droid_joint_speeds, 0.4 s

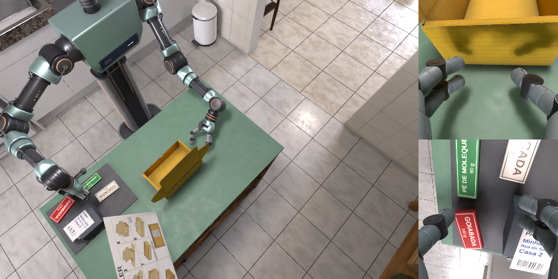R joints 1 73 95 71 -100 -2, 394 -559 145, -12 -4 -99, 99 10 -12, 69, tips 0 -45 146, 12 40 146, -12 41 146. L joints 34 -8 52 52 -77 -7, 614 -37 46, 12 -85 -52, -99 -4 -16, 50, tips 0 34 146, 12 -33 146, -12 -34 147. Torso joints 795. Base. Camera 1003 -370 1251, -27 30 -91, 76 65 -1

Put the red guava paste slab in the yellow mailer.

[0.21, -0.12, -0.76, -0.23, -0.15, -0.93, 0.44, 0.000, -0.006, -0.002, 0.000, 0.011, 0.001, 0.000, 0.010, 0.000, 0.00, 0.00, 0.00, 0.00, 0.00, 0.00, 0.60, 0.000, 0.000, 0.000, 0.000, 0.000, 0.000, 0.000, 0.000, 0.000, 0.000, 0.000, 0.000, 0.000]
